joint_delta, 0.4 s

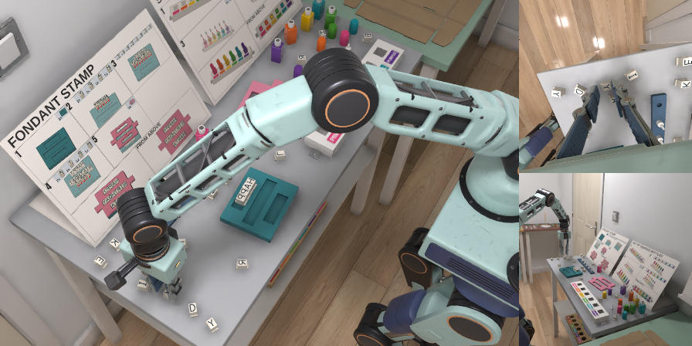R joints -36 61 17 67 -18 55 -40, 473 449 61, 0 0 -100, 100 9 0, 26. Torso joints 411. Base. Camera 75 722 1156, 30 -45 -84, -83 -55 0

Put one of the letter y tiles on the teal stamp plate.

R497527495494496479502500 B500500500
